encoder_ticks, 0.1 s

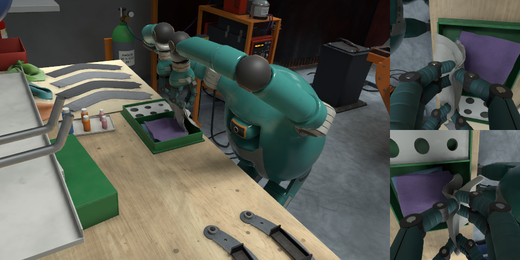R joints 114 92 -48 128 -47 104 81, 318 -228 134, -14 9 -99, -98 12 15, 0, tips 0 -5 143, 12 8 146, -12 8 146. L joints 151 27 -83 87 -47 84 84, 332 -139 134, -16 -5 -99, 98 -12 -15, 0, tips 0 8 143, 12 -7 145, -12 -7 145. Torso joints 374. Base. Camera 978 697 654, -56 -66 -51, -79 61 7
3346,3094,1503,3509,1508,3226,2971,0,0,-5,143,12,8,146,-12,8,146,3765,2351,1100,3036,1513,3008,3000,0,0,8,143,12,-7,145,-12,-7,145,374,0,0,2048

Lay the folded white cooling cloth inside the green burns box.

3346,3102,1485,3515,1476,3206,2952,0,0,3,140,12,1,143,-12,0,142,3762,2351,1089,3041,1487,2992,2997,0,0,-1,139,12,-1,142,-12,0,142,375,0,0,2048
